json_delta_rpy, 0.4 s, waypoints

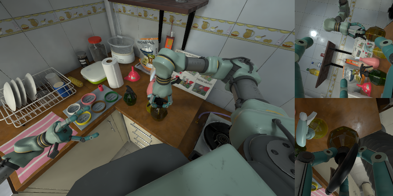R 406 -228 219, 0 0 -100, -91 42 0, 32, tips 0 -23 146, 20 12 146, -22 14 147. L 409 114 264, 1 -97 23, -63 -18 -76, 132, tips 0 74 147, 64 -37 146, -64 -37 147. Base. Head -22 49. Camera 99 -30 673, 61 -25 -75, -38 -92 0

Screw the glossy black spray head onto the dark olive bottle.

{"right": {"position": {"x": 5.6, "y": 30.4, "z": 18.0}, "rotation": {"roll": 0.3, "pitch": -0.3, "yaw": 42.1}, "grip": 0.12, "thumb": {"thumb_x": 0.0, "thumb_y": 13.8, "thumb_z": -6.0}, "index": {"index_x": -21.8, "index_y": -10.4, "index_z": -11.3}, "middle": {"middle_x": 24.4, "middle_y": -11.7, "middle_z": -12.4}}, "left": {"position": {"x": 2.7, "y": -30.6, "z": -13.2}, "rotation": {"roll": 3.2, "pitch": -9.2, "yaw": 2.8}, "thumb": {"thumb_x": 0.0, "thumb_y": -0.2, "thumb_z": -0.1}, "index": {"index_x": -0.3, "index_y": 0.4, "index_z": 0.4}, "middle": {"middle_x": 0.3, "middle_y": 0.2, "middle_z": -0.2}}, "base": {"forward": 0.1, "left": 0.0, "turn_left": 0.0}}
